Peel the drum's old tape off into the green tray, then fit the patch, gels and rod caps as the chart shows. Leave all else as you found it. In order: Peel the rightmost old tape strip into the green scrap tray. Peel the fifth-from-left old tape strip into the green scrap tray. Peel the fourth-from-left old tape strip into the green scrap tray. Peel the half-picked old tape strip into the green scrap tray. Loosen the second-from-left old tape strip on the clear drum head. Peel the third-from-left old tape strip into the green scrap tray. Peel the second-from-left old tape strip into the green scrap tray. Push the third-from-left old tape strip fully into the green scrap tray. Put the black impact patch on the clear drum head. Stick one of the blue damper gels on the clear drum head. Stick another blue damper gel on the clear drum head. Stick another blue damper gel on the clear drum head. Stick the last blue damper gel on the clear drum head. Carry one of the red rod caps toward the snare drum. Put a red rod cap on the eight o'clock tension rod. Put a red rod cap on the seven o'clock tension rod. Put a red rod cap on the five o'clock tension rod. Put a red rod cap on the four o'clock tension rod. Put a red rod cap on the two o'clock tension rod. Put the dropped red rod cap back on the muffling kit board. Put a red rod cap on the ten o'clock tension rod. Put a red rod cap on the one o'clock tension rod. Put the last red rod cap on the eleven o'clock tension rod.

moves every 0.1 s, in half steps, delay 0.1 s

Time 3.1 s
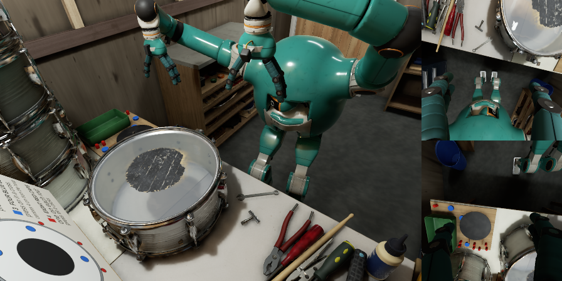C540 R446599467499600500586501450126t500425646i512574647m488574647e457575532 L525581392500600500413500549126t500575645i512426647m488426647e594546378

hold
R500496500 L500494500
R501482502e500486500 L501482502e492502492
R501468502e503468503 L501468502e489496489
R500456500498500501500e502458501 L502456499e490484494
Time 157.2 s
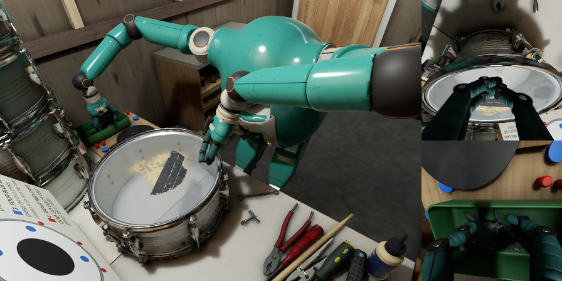C540 R376655466508599509437512424048t500466646i512533646m488530646e419562508 L491622372458591495501495400000t500495639i512509638m488502643e561543322

Rm500505501
R501510502m500505502
R501500502m500506502
R498490501t500505499i500496500m500499501
R497482497t500512499i500488500m500489500
R496478495500500500500t500506499i500496499m500495499
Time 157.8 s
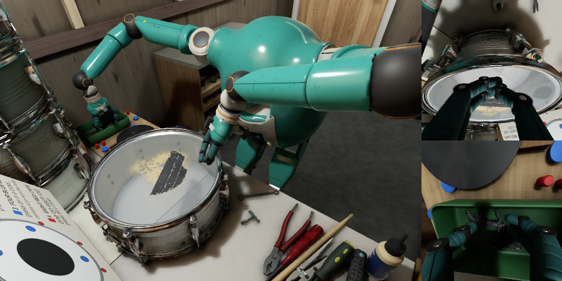C540 R377654467508599510437513424049t500467646i512533647m488533647e419562508 L491622372458591495501495400000t500495639i512509638m488502643e561543322

R493484491495500504500t500517495i500487497m500485496
R488492487492500508500t500527489i500479493m500478493
R488496487492500508500t500528487i500477492m500477492
R491498488491500507500t500519492i500483495m500483495
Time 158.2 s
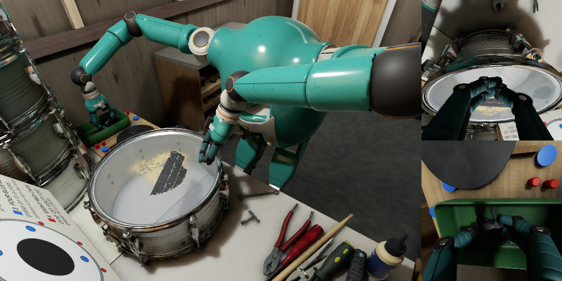C540 R375650465505600506436508423014t500486641i512518644m488517644e420560510 L491622372458591495501495400000t500495639i512509638m488502643e561543322

Rt500507499i500491498m500493499
Rt500501503i500495501m500499502
Rt500497504i500500502m500501502
Rt500495504i500501502m500502502
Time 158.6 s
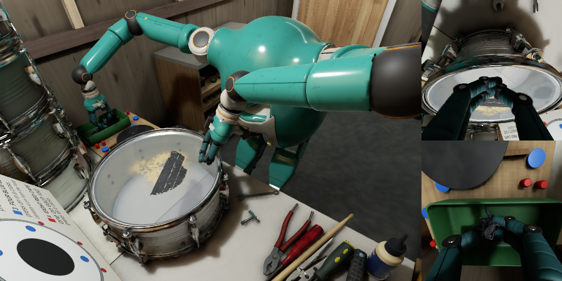C540 R374650464502600503436503423000t500497639i512509643m488507642e421559510 L491622372458591495501495400000t500495639i512509638m488502643e561543322

Rm500502502
Rt500495503i500501501m500502502
Ri500501501
Rt500497502i500502501m500501501
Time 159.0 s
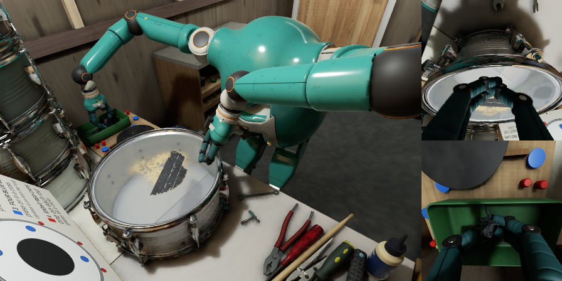C540 R374650464502600503436503423001t500492643i512510645m488510645e421559510 L491622372458591495501495400000t500495639i512509638m488502643e561543322

Rm500501501
Rt500498501m500501501
R497494497t500491502i500508502m500508502
R495484497498500501500t500477502i500522502m500521501
R494480500t500470501i500528501m500527501
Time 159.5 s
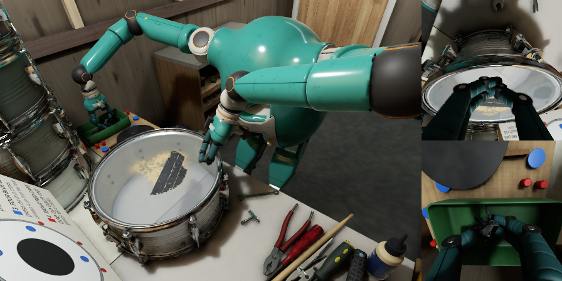C540 R374649464502600503436503423009t500487645i512513646m488513647e421559510 L491622372458591495501495400000t500495639i512509638m488502643e561543322

R494480500499500502500t500473499i500526499m500524499
R494480500499500502500t500482498i500519498m500515499
R494480500t500493499i500510499
R494480500498500501500t500499500i500504500
